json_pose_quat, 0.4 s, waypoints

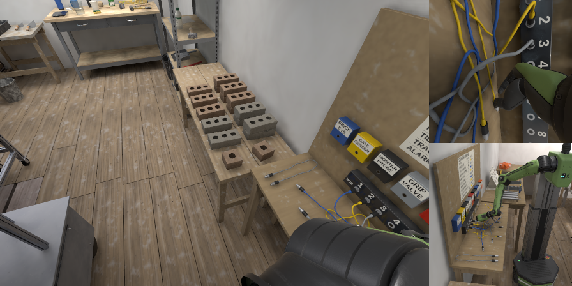R -57 -649 856, -68 -21 -70, 24 -97 6, 5, tips 15 33 124, 15 61 125, 7 44 74, -10 40 66. Base. Head -34 46. Camera 116 -46 1624, 58 -39 -72, -56 -83 0
{"arm": {"position": [-0.057, -0.649, 0.856], "rotation": [0.074, 0.917, 0.099, -0.380], "gripper": 0.005, "thumb": [0.015, 0.033, 0.124], "index": [0.015, 0.061, 0.125], "middle": [0.007, 0.044, 0.074], "ring": [-0.010, 0.040, 0.066]}, "base": [0.000, 0.000, 0.000], "head": [-0.599, 0.800]}

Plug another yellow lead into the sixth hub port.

{"arm": {"position": [-0.069, -0.668, 0.838], "rotation": [0.060, 0.921, 0.095, -0.374], "gripper": 0.000, "middle": [0.006, 0.044, 0.074], "ring": [-0.010, 0.040, 0.065]}}
